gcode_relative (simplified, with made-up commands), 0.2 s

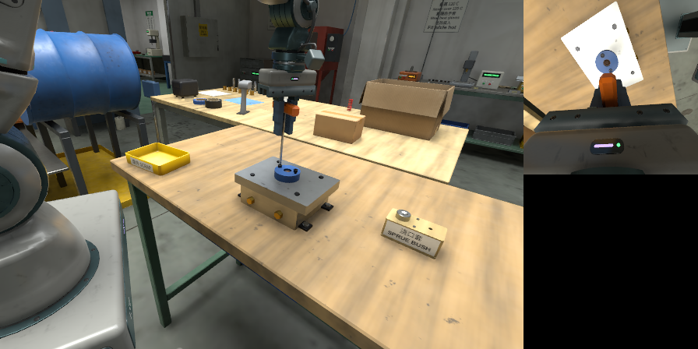R 517 99 181, -1 0 -100, -100 0 1, 17. Base. Camera 215 -352 342, 43 78 -46, 88 -47 4

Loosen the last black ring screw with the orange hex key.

G91 G1 X-0.1 Y0.0 Z0.0 A-0.1 B-0.5 C-24.4 S0.0
